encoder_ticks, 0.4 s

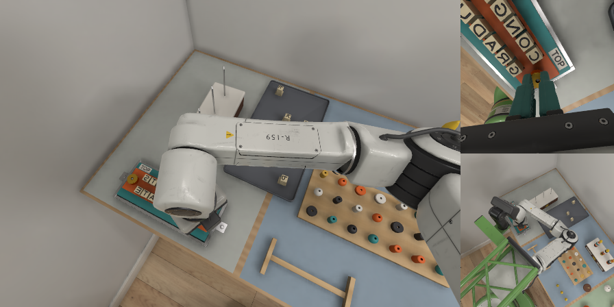R joints 14 63 -98 111 -118 93 48, 575 279 854, 0 0 -100, 78 -63 0, 12. Torso joints 451. Base. Head 11 64. Camera 502 207 1351, 43 8 -90, 19 -98 0
2204,2766,932,3316,707,3103,2594,12,451,0,0,2048,2172,2779

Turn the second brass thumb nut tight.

2236,2645,1002,3317,614,3202,3119,13,451,0,0,2048,2174,2778
